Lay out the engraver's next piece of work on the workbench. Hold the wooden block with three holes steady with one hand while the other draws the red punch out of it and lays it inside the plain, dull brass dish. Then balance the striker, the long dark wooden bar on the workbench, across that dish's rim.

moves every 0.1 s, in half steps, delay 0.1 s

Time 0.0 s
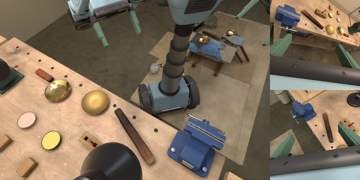C558 R491589349537565434415495447110e437610417 L593588353429556458432461562110e678614396

hold
R500504500 L500504500
R500514500e500516500 L500516500e500516500
R500530500e498530499 L500530500e500530500
R500542500e500542500 L500542500e500542500
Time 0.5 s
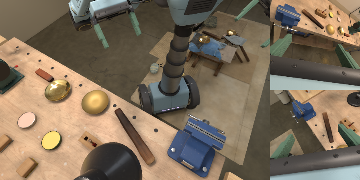C558 R491591349537565434416495447110e437612418 L593591353429556458432461562110e678615396

R500550500e503550504 L500550500e501548503
R500550500e503550504 L500548500e501548503
R500546500e502546501 L500544500e501544503
R500540500e500540500 L500542500e500540500
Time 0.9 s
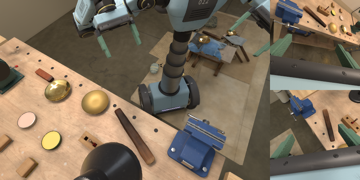C558 R491602349537565434415495447110e437622418 L593601353429556458432461562110e678625396

R500538500e498538499 L500540500e500540500
R500540500e500538500 L500538500e500538500
R500538500e500536500 L500536500e501536498
R500538500e500538500 L500540500e500540500
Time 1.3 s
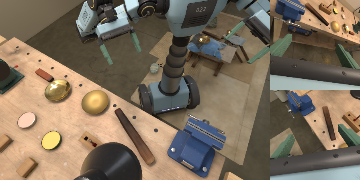C558 R491610349537565434415495447110e437631418 L593609353429556458432461562110e678634397

R500538500e501538498 L500538500e498538499
R500532500e499532497 L500532500e499534497
R500520500e495520496 L500520500e499524493
hold
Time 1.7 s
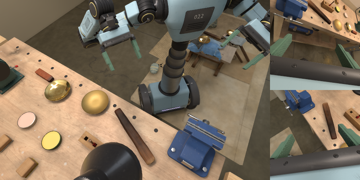C558 R491618349537565434416495447110e437639418 L593618353429556458432461562110e678642396

hold
hold
hold
hold
R493508492502498501500
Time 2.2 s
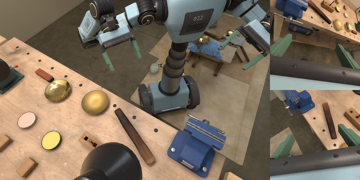C558 R491618349537565434415495447110e437640418 L593618353429556458432461562110e678643396

R483514481504496502497
R466524464506494505500
R451536450509490509496
R442544441511488510500
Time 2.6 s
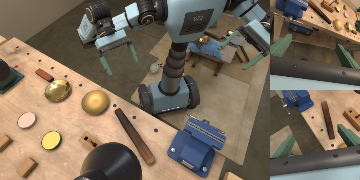C558 R487622344538568437417495444107e437640418 L593618353429556458432461562110e678644396

R436546434511488510497
R433546432511488510500
R435546433512486512500
R435548433512486512500
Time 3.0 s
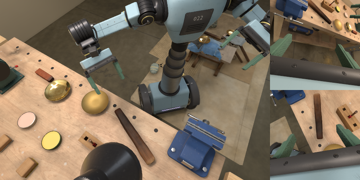C558 R473632331539576448424495436102e436635416 L593618353429556458432461562110e678644396

R435548431511486510495
R435546431511486510500
R433546432511486510500
R432548434511488510500
